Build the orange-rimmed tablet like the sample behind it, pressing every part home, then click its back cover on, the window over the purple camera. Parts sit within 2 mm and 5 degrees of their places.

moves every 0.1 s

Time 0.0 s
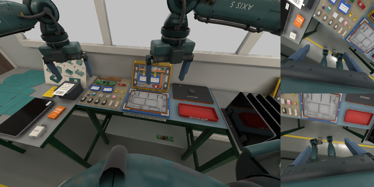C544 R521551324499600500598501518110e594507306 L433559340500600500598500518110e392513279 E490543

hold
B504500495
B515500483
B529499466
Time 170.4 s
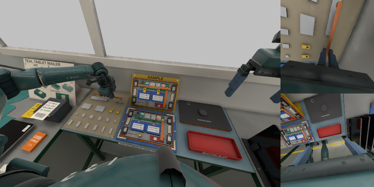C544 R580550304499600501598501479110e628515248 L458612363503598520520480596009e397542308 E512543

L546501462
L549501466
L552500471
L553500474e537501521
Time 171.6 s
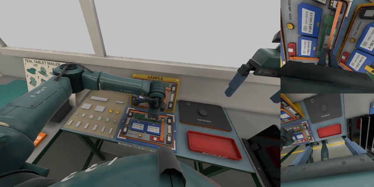C544 R580550304499600501598501479110e627515247 L518615332503598520520480596009e441548324 E512543

L511508495
L504506498
L501504500
hold
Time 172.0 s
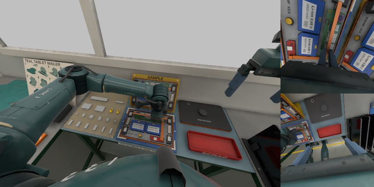C544 R580550304499600501598501479110e628515247 L520617331503598520520480596009e445549324 E512543

hold
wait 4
L500502499500501500500
L499505499
L499506499
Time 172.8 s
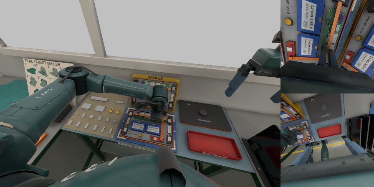C544 R580550304499600501598501479110e628515247 L520618331504598520521480596009e444550323 E512543

L499505500
L500504500
L500503500
L500502500
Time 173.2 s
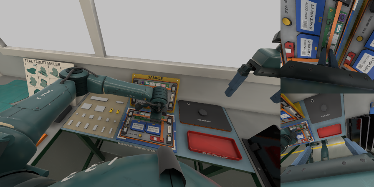C544 R580550304499600501598501479110e628515247 L520620331504598520521480596009e444551323 E512543

hold
hold
L500500500
L500499500500500500506
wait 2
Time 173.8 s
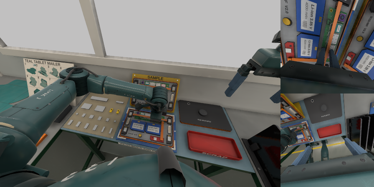C544 R580550304499600501598501479110e628515247 L520619331504598520521480596015e445551323 E512543

hold
L500499500
L500495500
L499492500499500500500
L493495502495500501500
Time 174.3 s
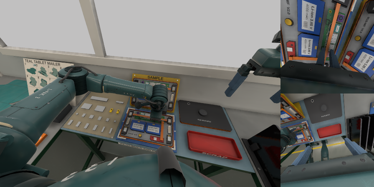C544 R580550304499600501598501479110e628515247 L519618331504598519521480596015e444550324 E512543

L486499503489500503485
L483502504486500503500
L484502503487500503500
L490501502492500502500
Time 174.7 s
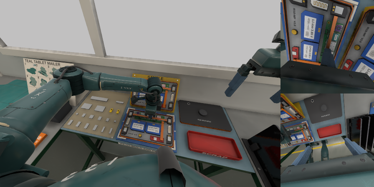C544 R580550304499600501598501479110e628515247 L513618332499600501521499598000e440550323 E512543

L496501501
L499505500
L500508500
L500509500
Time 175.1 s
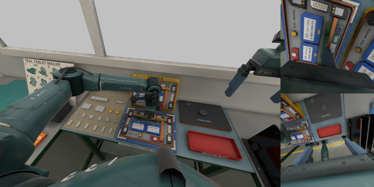C544 R580550304499600501598501479110e628515248 L512619332499600500521500598000e440551323 E512543

L500508500
hold
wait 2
L500503500
L499498500
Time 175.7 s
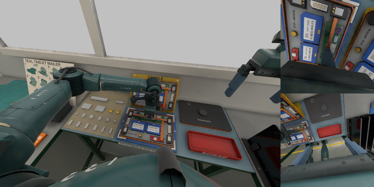C544 R580550304499600501598501479110e628515248 L512619332499600500521500598000e440551323 E512543

L499493500500501500500
L496488501500503500500
L485488505500510500500
L471491509500518500522
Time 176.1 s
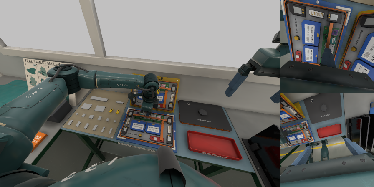C544 R580550304499600501598501479110e627515247 L508615333499600500531500595000e437549323 E512543

L460494512500527500500
L456496512500533500500
L456499512500536500500
L458500512500537500500
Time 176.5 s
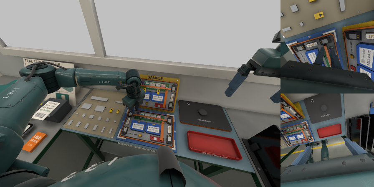C544 R580550304499600501598501479110e628515247 L492614338499600500566500575022e421545320 E512543

L459500512500537500500
L460500512500537500500e469491487
L459501512500537501500
L458501512500536501500
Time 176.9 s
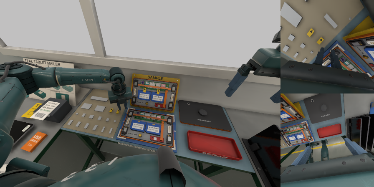C544 R580550304499600501598501479110e628515247 L472614343500600500597500524022e408542315 E512543

L459503512500534500500
L461506511500530500500
L468509508500523501500
L478511506500516501500
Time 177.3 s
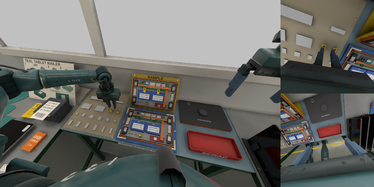C544 R580550304499600501598501479110e628515247 L458616347500600500599500486022e398542309 E512543

L488511504500510500500
L495509502500505500500
L499505501
hold
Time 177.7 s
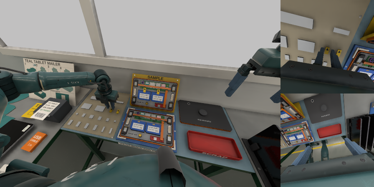C544 R580550304499600501598501479110e628514247 L455619348500600500598500479022e397543307 E512543

hold
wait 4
L500505500
L500509500
L500510500
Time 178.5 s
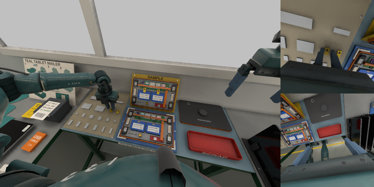C544 R580550304499600501598501479110e628514247 L456621348500600500598500479022e397544308 E512543

L500508500
L500505500
L500502500
hold
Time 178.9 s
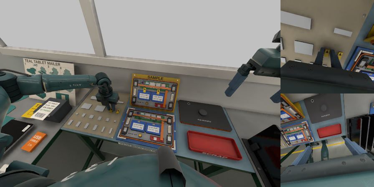C544 R580550304499600501598501479110e628514247 L456623348500600500598500479022e398545308 E512543

L500500500500500500486
hold
hold
hold
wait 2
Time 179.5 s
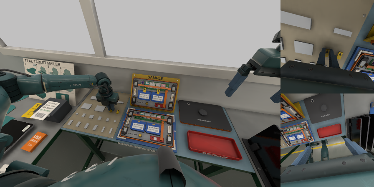C544 R580550304499600501598501479110e628514247 L456623348500600500598500479013e398545308 E512543

L500496500
L501491499
L510484495
L522480491
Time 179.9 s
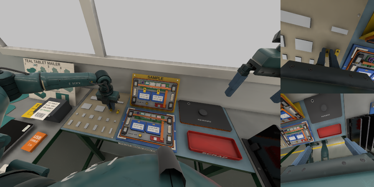C544 R580550304499600501598501479110e628514247 L457620347500600500598500479013e398544308 E512543

L537482485e518492514
L549488479
L555495476
L556499476
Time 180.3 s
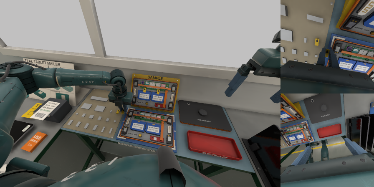C544 R580550304499600501598501479110e628514247 L479615338499600500598501479013e408542315 E512543

L552501478
L546502481
L534503486
L524504489
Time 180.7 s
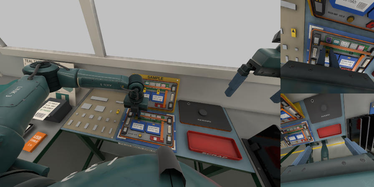C544 R580550304499600501598501479110e627514247 L495615332499600500598501479013e423545321 E512543

L513505494
L505506498
L501504500
hold
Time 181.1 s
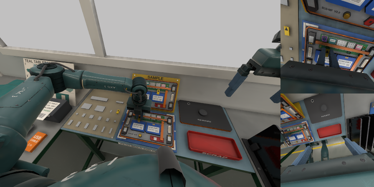C544 R580550304499600501598501479110e628515247 L498617330500600500598500479013e426546322 E512543

hold
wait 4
L499503500
L499505500
L499506500
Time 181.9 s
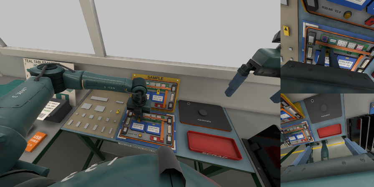C544 R580550304499600501598501479110e628515247 L498618330500600500598500479013e426547322 E512543

L500504500
L500504500
L500504500
L500504500
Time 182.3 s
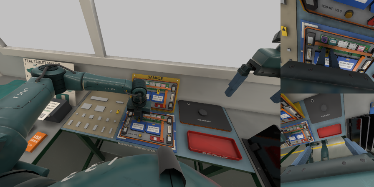C544 R580550304499600501598501479110e628515247 L498620330500600500598500479013e426547322 E512543

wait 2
L500505500
L500507500
L500510500
L500512500
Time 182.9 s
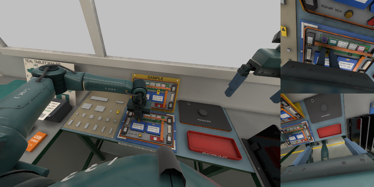C544 R580550304499600501598501479110e628515248 L498620331500600500598500479013e427548322 E512543

L499514500
L499515500499500500500
L499515500
hold
hold
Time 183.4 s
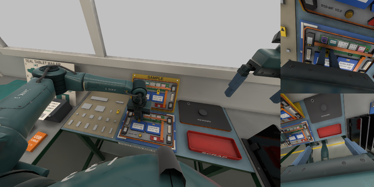C543 R580550304499600501598501479110e628515248 L498621331500600500598500479013e427548322 E512543

L499506500
L499499500
L499498499
L500498500500500500510
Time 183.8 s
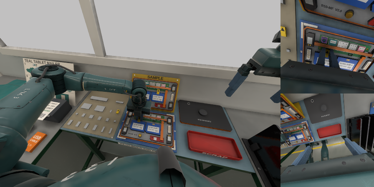C544 R580550304499600501598501479110e627514247 L498620330500600500598500479013e426548321 E512543

L500498500500500500506
hold
hold
L500499500
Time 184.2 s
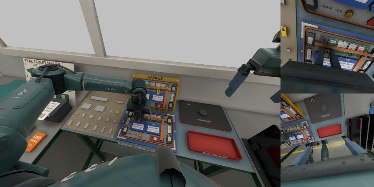C544 R580550304499600501598501479110e628514247 L498620330500600500598500479019e426548322 E512543

L499494500
L497489501
L486488507
L472490514499500500503
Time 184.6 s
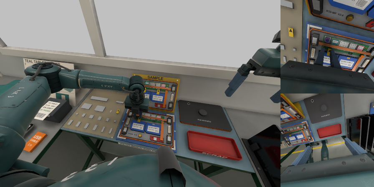C544 R580550304499600501598501479110e627514247 L494616332500600500598500479019e424546321 E512543

L459493521
L451497524
L451501524e467494485
L457504522501500501500e472493486
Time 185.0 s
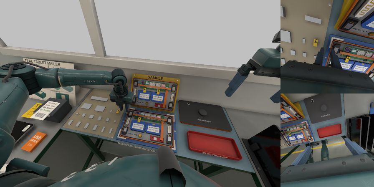C544 R580550304499600501598501479110e628515247 L477615340500600499598500479022e409543316 E512543

L467507517e482497490
L477509512e489502493
L488510506500500500500
L495509502
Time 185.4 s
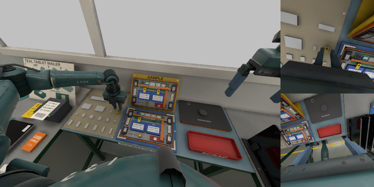C544 R580550304499600501598501479110e628515247 L467619346500600500598500479022e403543312 E512543

L499506500
L500503501
hold
L500500500
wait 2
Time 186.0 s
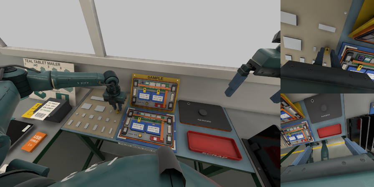C544 R580550304499600501598501479110e628515247 L466620346500600500598500479022e403544312 E512543

hold
L500504500
L500508500
L500510499
L500508499
